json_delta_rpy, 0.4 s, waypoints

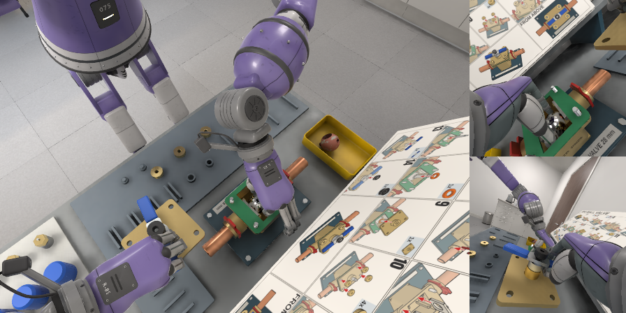R 520 -185 142, -7 46 -89, 25 87 43, 0, tips 16 45 121, 24 51 124, 5 41 118, -11 43 56. L 558 -2 52, 8 0 -100, -98 20 -8, 67, tips 12 4 125, 17 -51 126, 4 -106 125, -12 -107 122. Base. Camera 655 -160 605, -37 30 -88, 66 75 -2

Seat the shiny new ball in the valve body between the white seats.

{"right": {"position": {"x": -1.7, "y": 0.0, "z": 3.8}, "rotation": {"roll": 0.0, "pitch": -0.3, "yaw": 0.5}, "thumb": {"thumb_x": 1.0, "thumb_y": 24.9, "thumb_z": -13.2}, "index": {"index_x": -5.9, "index_y": -20.7, "index_z": -11.3}, "middle": {"middle_x": -1.1, "middle_y": -6.3, "middle_z": -5.0}, "ring": {"ring_x": 0.1, "ring_y": 0.3, "ring_z": 0.7}}, "left": {"position": {"x": -4.4, "y": 0.9, "z": 3.2}, "rotation": {"roll": 0.0, "pitch": 0.1, "yaw": -0.6}, "grip": 0.81, "thumb": {"thumb_x": 4.3, "thumb_y": 10.5, "thumb_z": -2.9}, "index": {"index_x": 0.0, "index_y": 0.3, "index_z": 0.3}, "middle": {"middle_x": 0.0, "middle_y": -0.2, "middle_z": 0.0}, "ring": {"ring_x": 0.1, "ring_y": 0.9, "ring_z": -0.1}}, "base": {"forward": -0.4, "left": 0.3, "turn_left": 0.0}}
